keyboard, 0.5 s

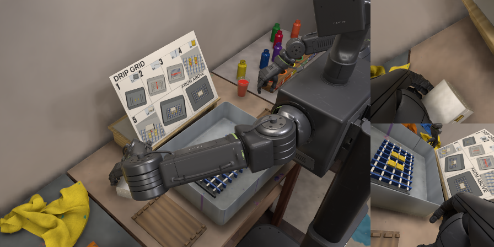R 328 898 1110, 0 100 0, -96 0 -27, 24, tips 13 14 105, 13 65 105, 5 37 62, -8 34 55, -18 33 50. L -203 1017 750, 17 98 -5, 94 -17 -28, 71, tips 13 1 105, 18 -81 105, 3 -83 105, -10 -82 102, -23 -82 89. Base. Camera 1060, 0 70 71, 100 0 0

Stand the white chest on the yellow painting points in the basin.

L> f9 x1 thumb 0 1 0 index 0 3 0 middle 0 4 0 ring 0 3 0 little 0 1 0
